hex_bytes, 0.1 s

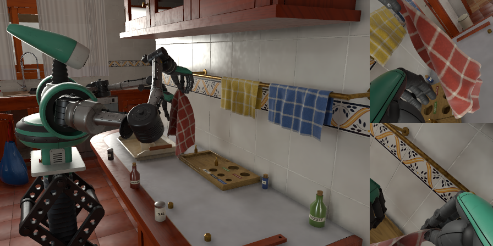R -11 173 1318, 17 94 31, 65 -34 68, 0, tips 14 49 123, 23 53 126, 4 52 126, -12 47 121, -28 49 109. L -61 320 1449, 19 97 -18, -69 26 68, 41, tips 16 -19 124, 21 -75 125, 4 -75 125, -13 -75 122, -28 -78 109. Base. Camera 591, 0 23 97, 100 1 0

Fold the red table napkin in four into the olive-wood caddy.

80A8017F9800800800FFF8008008008008008008008008008008008008008008007FC8127E58258077E1916800800800800800800800800800800800800800800800800800800
